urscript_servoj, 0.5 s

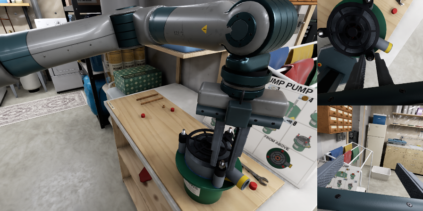R joints 46 75 8 142 -116 72 47, 520 -382 536, 98 19 -7, 18 -98 -3, 128. L joints 99 -2 -87 85 -81 93 126, 541 -148 209, 1 0 -100, 62 -79 0, 23. Torso joints 661. Base. Camera 298 -293 491, 44 74 -50, 86 -52 -1
servoj([0.7994, 1.3042, 0.1430, 2.4746, -2.0250, 1.2601, 0.8277]) # right
rq_move(0) # right
servoj([1.7342, -0.0423, -1.5256, 1.4860, -1.4221, 1.6224, 2.2000]) # left
rq_move(210) # left
set_torso([0.661])
set_base([0.000, 0.000, 0.0000])

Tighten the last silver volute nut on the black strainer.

servoj([0.8000, 1.3044, 0.1420, 2.4744, -2.0252, 1.2600, 0.8277]) # right
servoj([1.7372, -0.0458, -1.5315, 1.4782, -1.4166, 1.6206, 2.3075]) # left
rq_move(255) # left
set_base([0.000, 0.000, -0.0005])
